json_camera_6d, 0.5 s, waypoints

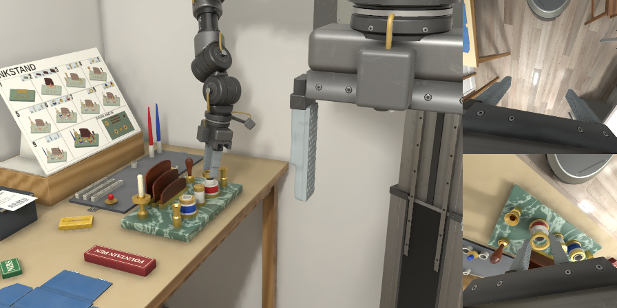R -54 41 1372, -15 95 28, 39 31 -87, 36. L 112 31 392, 1 94 34, 90 14 -42, 110. Base. Camera 1398, -1 -94 -34
{"right": {"position": [-0.054, 0.041, 1.372], "rotation": [0.909, 0.022, 0.417, 0.390, 0.313, -0.866], "gripper": 0.036}, "left": {"position": [0.112, 0.031, 0.392], "rotation": [0.442, -0.312, 0.841, 0.897, 0.143, -0.419], "gripper": 0.110}, "base": [0.000, 0.000, 0.000]}

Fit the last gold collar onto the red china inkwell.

{"right": {"position": [-0.054, 0.058, 1.378], "rotation": [0.909, 0.022, 0.416, 0.390, 0.312, -0.866], "gripper": 0.030}, "left": {"position": [0.112, 0.031, 0.393], "rotation": [0.450, -0.312, 0.837, 0.893, 0.147, -0.426], "gripper": 0.110}, "base": [0.000, 0.000, 0.001]}
